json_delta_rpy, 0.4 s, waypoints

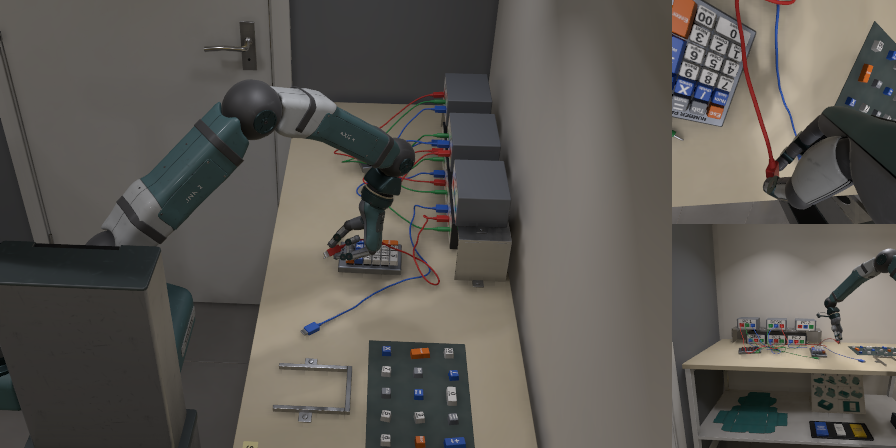R 356 -352 109, 8 81 -58, -55 -45 -70, 4, tips 16 34 124, 16 60 126, 7 46 63. Base. Camera -987 -426 1184, 80 5 -60, 6 -100 0

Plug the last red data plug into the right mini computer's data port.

{"arm": {"position": {"x": 28.9, "y": -23.6, "z": 12.2}, "rotation": {"roll": -11.0, "pitch": -13.4, "yaw": 24.9}, "grip": 0.00, "thumb": {"thumb_x": 0.9, "thumb_y": 11.6, "thumb_z": -3.0}, "index": {"index_x": 1.6, "index_y": -12.0, "index_z": -4.0}, "middle": {"middle_x": 0.0, "middle_y": -0.3, "middle_z": 0.6}}}
